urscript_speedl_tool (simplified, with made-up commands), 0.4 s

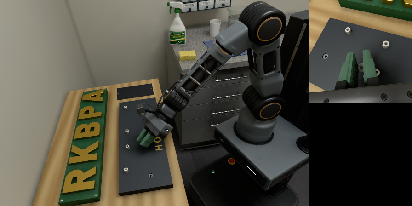R -92 592 480, -66 59 -46, -57 0 82, 12. Base. Camera 1523, -6 65 75, 100 9 0

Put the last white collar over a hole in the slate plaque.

speedl(in_tool([0.009, -0.150, 0.048, 0.17, -0.01, -0.15]), a=5)
rq_move(255)
set_base([0.000, 0.000, 0.000])
